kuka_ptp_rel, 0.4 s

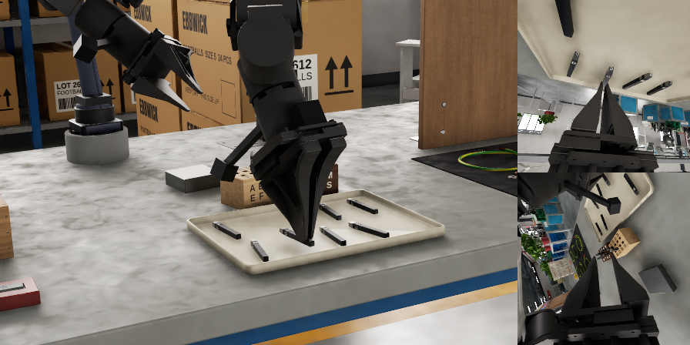R joints 64 -7 131 5 111 -88, 325 6 142, 65 49 -58, -30 -54 -79, 25. L joints 33 52 56 42 109 29, 557 22 24, 58 1 -82, -3 100 0, 5. Camera 1297 -476 330, -83 50 -26, 52 85 -3

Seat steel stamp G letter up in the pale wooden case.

R: PTP_REL {A1 0.00, A2 0.00, A3 0.00, A4 0.00, A5 0.00, A6 -0.06}
L: PTP_REL {A1 -3.07, A2 -10.06, A3 5.08, A4 9.35, A5 -14.31, A6 6.86}
L: GRIP(0.0)
